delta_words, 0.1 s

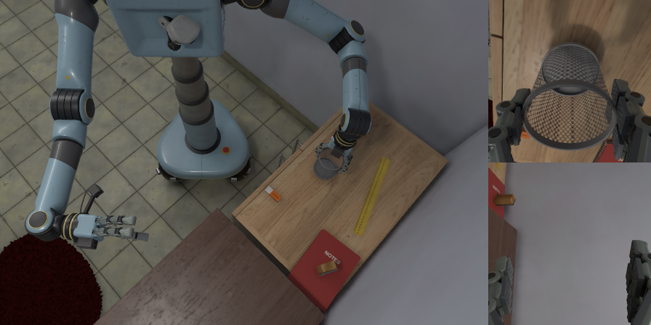R -234 808 157, 100 1 -8, 1 -100 0, 104. L 296 1050 443, -9 99 -9, 85 3 -52, 79. Camera 1139, 1 92 38, 100 -1 0

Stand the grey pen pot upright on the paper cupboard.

R right 0 L right 7 down 17 away 6 tipaway 1 tipright 1 close 19
